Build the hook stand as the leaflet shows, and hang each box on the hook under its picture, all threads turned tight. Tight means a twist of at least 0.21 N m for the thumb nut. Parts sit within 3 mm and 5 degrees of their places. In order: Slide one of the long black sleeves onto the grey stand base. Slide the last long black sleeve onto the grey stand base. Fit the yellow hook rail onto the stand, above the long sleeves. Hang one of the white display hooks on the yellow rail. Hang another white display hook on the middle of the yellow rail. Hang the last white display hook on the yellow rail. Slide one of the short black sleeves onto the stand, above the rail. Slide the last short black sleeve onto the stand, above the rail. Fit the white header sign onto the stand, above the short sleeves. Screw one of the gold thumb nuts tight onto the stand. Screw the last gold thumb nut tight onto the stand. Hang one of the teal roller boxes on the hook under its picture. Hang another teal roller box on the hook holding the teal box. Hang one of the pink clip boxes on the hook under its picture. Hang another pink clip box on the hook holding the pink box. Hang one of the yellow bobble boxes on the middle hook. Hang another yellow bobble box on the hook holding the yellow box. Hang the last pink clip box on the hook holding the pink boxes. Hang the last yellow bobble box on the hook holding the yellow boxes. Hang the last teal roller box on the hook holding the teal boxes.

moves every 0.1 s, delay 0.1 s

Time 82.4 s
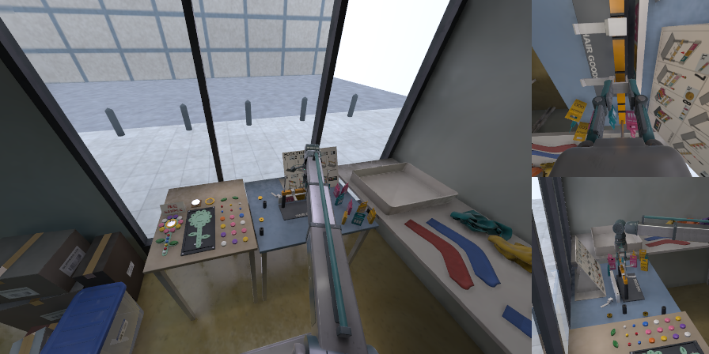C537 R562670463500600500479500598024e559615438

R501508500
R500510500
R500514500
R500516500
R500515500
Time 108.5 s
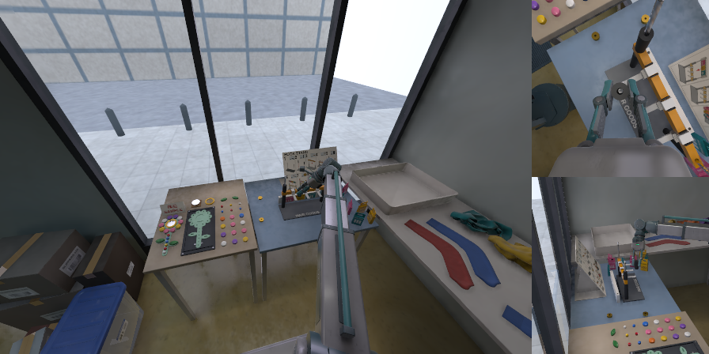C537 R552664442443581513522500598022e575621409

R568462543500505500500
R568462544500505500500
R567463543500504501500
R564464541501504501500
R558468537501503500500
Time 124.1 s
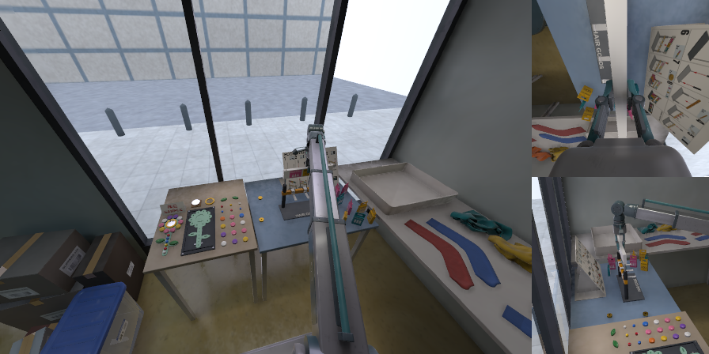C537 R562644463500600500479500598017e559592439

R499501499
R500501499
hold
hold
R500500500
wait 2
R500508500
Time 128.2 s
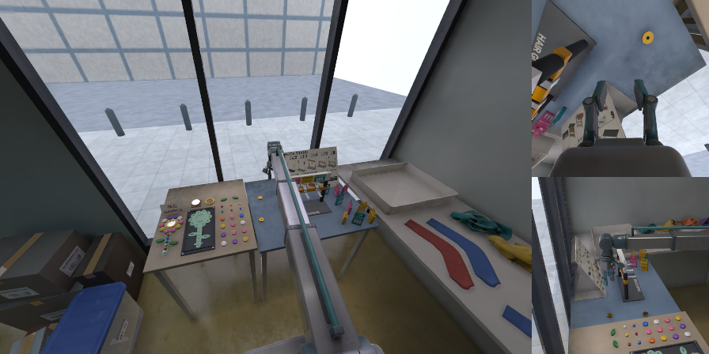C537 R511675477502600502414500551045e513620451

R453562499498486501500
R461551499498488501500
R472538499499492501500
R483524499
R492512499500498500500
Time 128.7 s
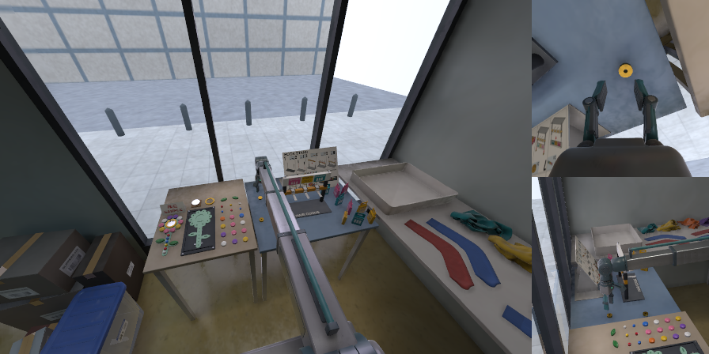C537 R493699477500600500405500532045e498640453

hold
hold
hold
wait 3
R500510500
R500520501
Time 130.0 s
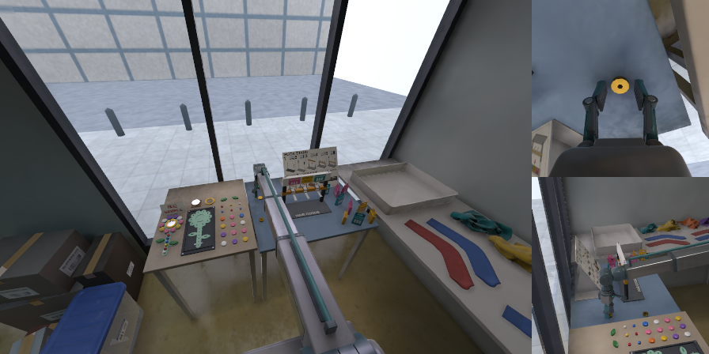C537 R491711477500600500405500531045e496651453

R500501500500500500460
R500500500500500500460
R500500500500500500460
R500500500500500500461
hold
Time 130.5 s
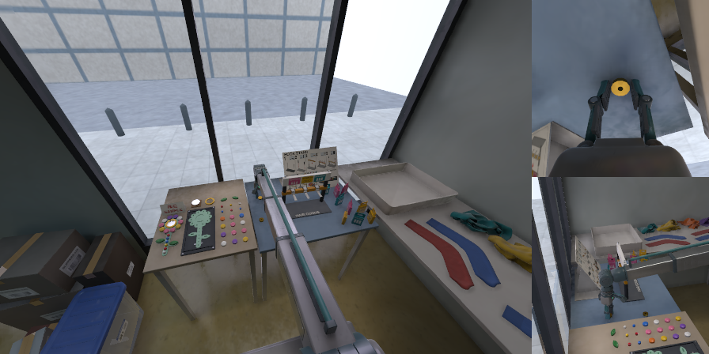C537 R491712477500600500405500531029e496652453

hold
hold
hold
R501487500
R503473500500499500500
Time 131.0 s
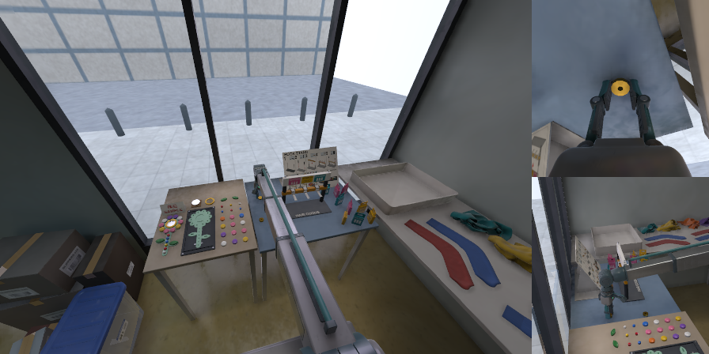C537 R491712477500600500405500531029e496652453

R510452499500498501500
R518436497499497501500
R525427496499496501500
R529423494499496500500
R532423493
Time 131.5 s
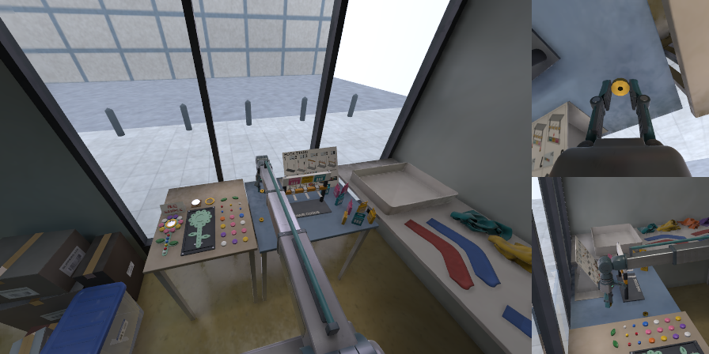C537 R496693476499600499404500528029e501635452

R533423492500498499500
R535424490
R536426486500499500500
R540431477500499500500
R543437469500498500500
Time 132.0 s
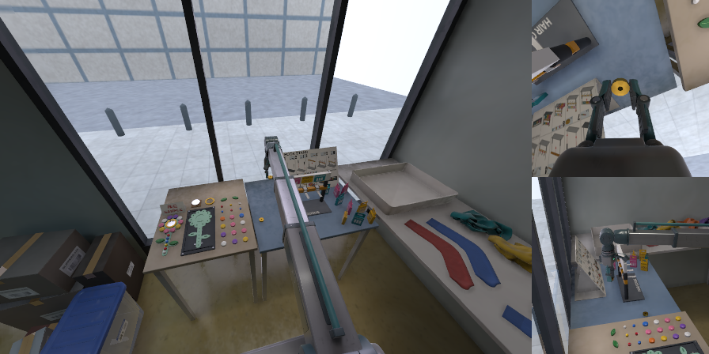C537 R509661473500600499403500525029e513607449

R543448462
R540459461500498500500
R531473467500498500500
R522483475
R512492486
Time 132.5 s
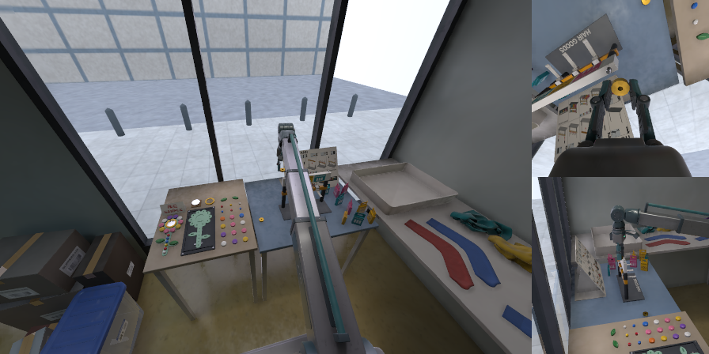C537 R526640459499600500403499523029e528589435

hold
hold
hold
hold
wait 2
R500505500
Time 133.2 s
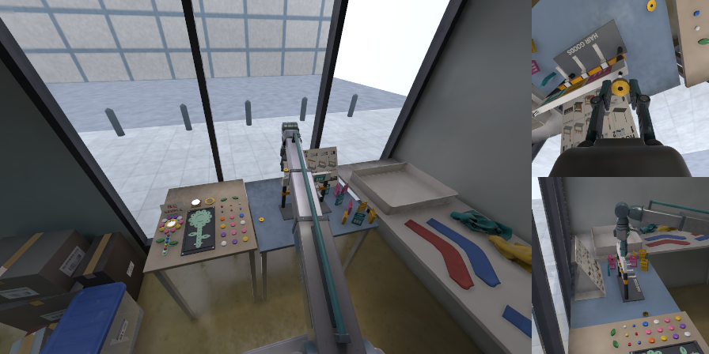C537 R529638456500600500402500522029e530587432

R500511500
R500516500
R500517500
R500515500
R500513500
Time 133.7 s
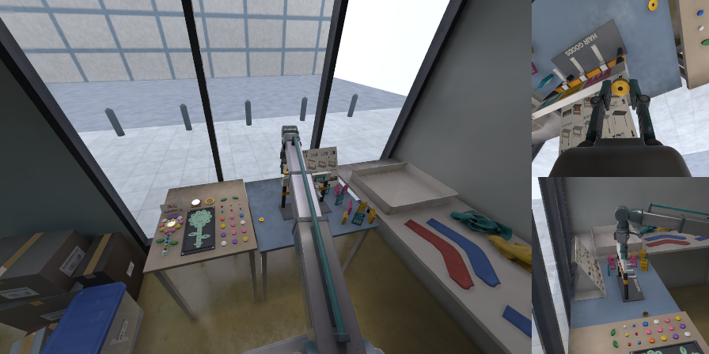C537 R529643456500600500402500522029e530591431

R500511500
R500509500
R500508500
R500507500500504500500
R500505500500524500500
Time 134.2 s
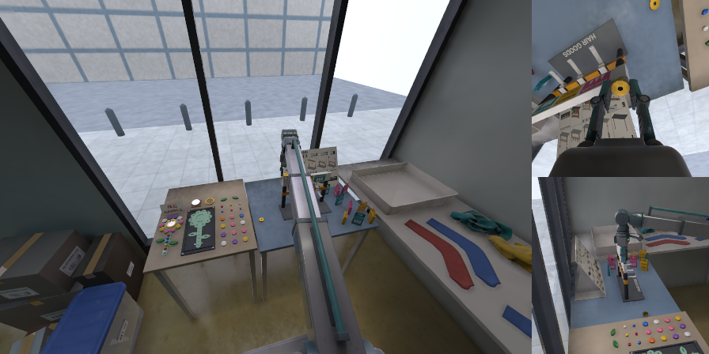C537 R529647456500600500402500522029e530595431

R500503500500548500500
R500502500500566500500
R500502500500574500500
R500502500500577500500
R500502500500579500500
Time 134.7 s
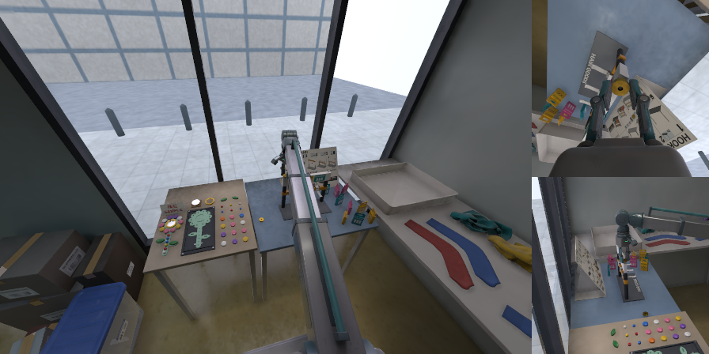C537 R529648456500600500442500582029e530596431

R500502500500579500500
R500502500500579500500
R500502500500579500500
R500502500500579500500
R500502500500579500500
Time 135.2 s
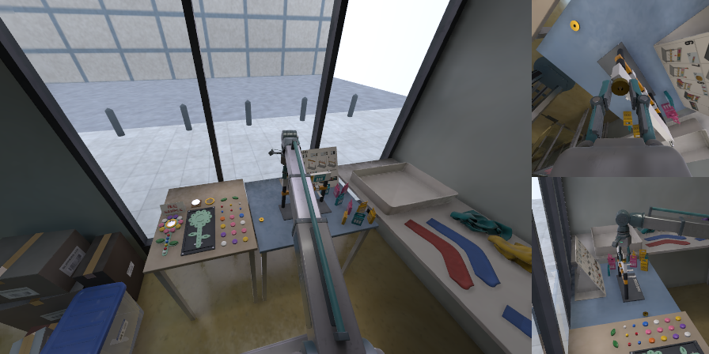C537 R529648456500600500547500588029e530596431

R500502500500579500500
R500502500499578500500
R500502500499578500500
R500502500500579500500
R500502500500579500500
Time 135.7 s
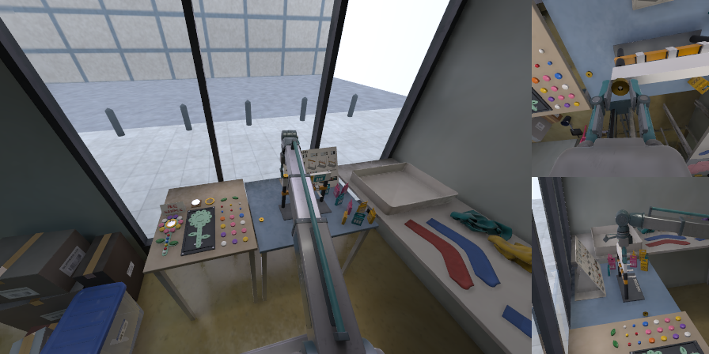C537 R529648456500600500600500498029e530596431

R500502500500579500500
R501502501500579500500
R501502500500579500500
R501502500500579500500
R501502500500579500500
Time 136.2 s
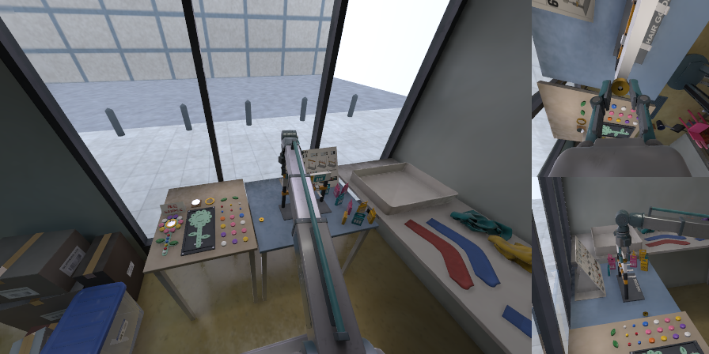C537 R529648456500600500542500409029e530596431

R501502500500579500500
R501502500500579500500
R501502500500579500500
R501502500500579500500
R501502500500574500500
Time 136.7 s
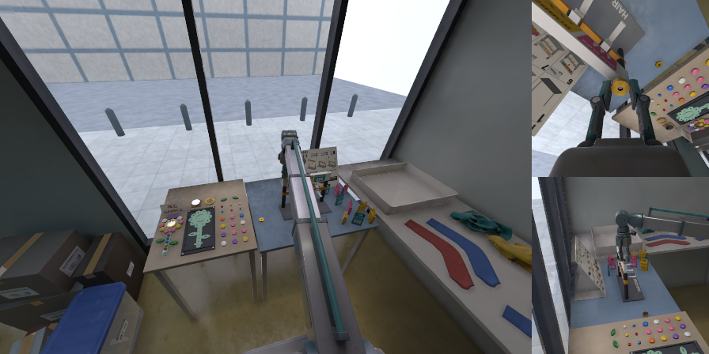C537 R529648456500600500438500422029e530596431

R501502500500554500500
hold
R501502500500513500500
hold
hold
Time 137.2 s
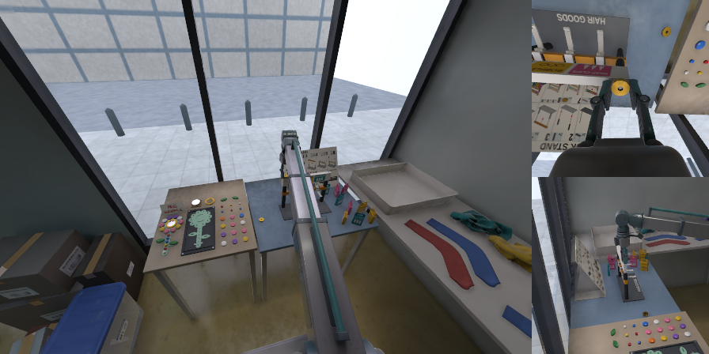C537 R529648456500600500405500469029e530596431

hold
hold
R500500500
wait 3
R501501500500475500510
R501502500500451500500
R501502500500432500500
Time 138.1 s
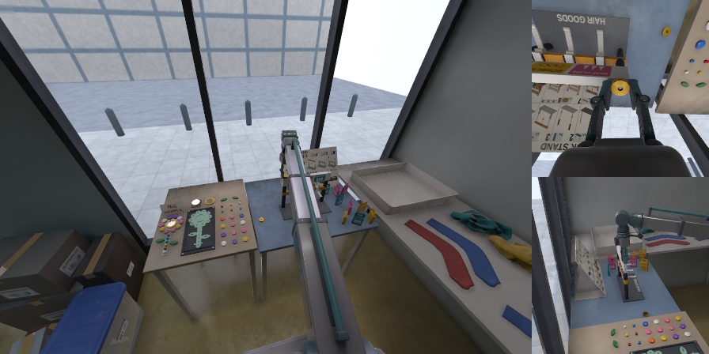C537 R529648456500600500407500464029e530596431

R501502500500425500500
R501502500500422500500
R501502500500421500500
R501502500500421500500
R500501500500422500500
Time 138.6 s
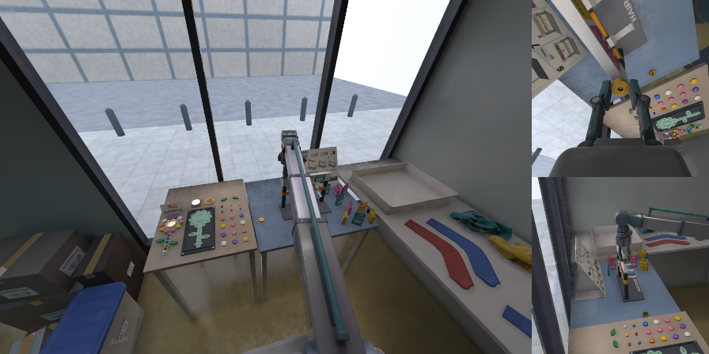C537 R529648456500600500481500402032e530596431

R499500500500422500500
R499500500500422500500
R500500500500422500500
R500500500500422500500
R500500500500422500500
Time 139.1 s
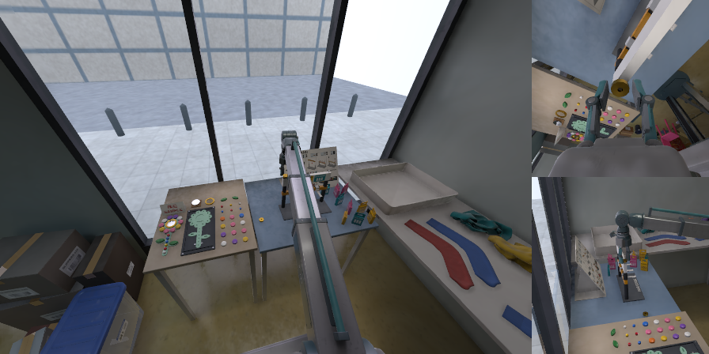C537 R529649456500600500579500439039e530597431

R500500500500422500500
R500500500500421500500
R500500500500421500500
R500500500500422500500
R500500500500422500500
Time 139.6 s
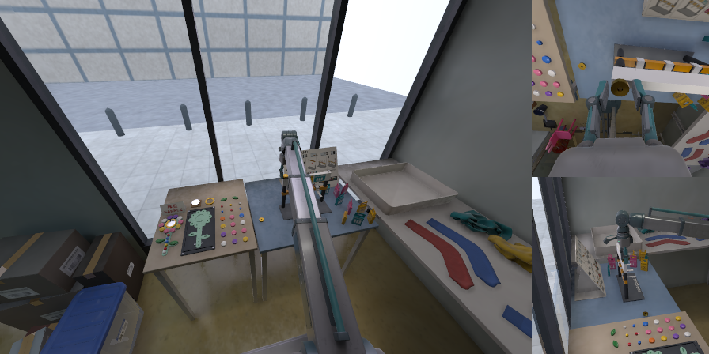C537 R529649456500600500590500544039e530596431

R500500500500422500500
R500500500500422500500
R500500500500422500500
R500500500500422500500
R500500500500421500500
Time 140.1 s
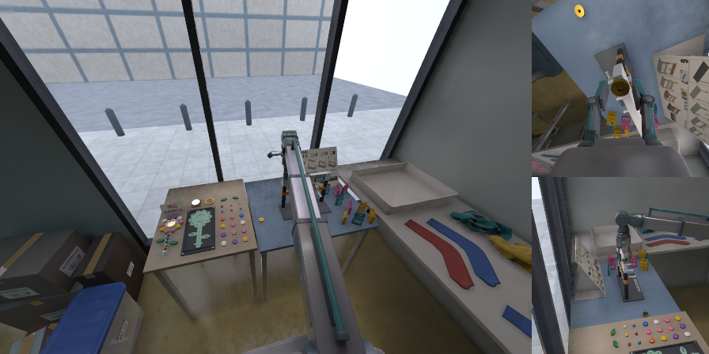C537 R529649456500600500501500600039e530596431

R500500500500421500500
R500500500500422500500
R500500500500430500461
R500500500500471500500
R500500500500518500500
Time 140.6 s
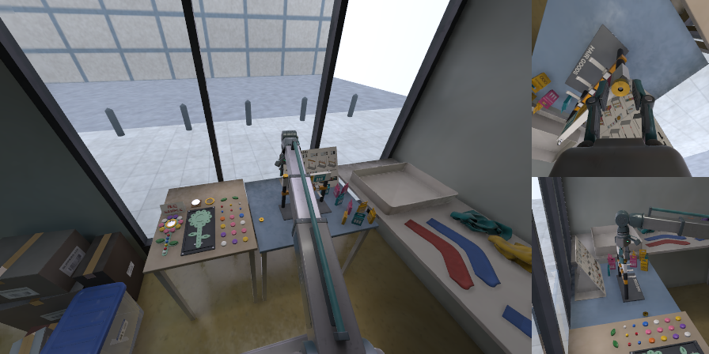C537 R529649456500600500412500547039e530596431

R500500500500554500500
R500501500500571500500
R500501500500576500500
R500501500500578500500
R500501500500578500500
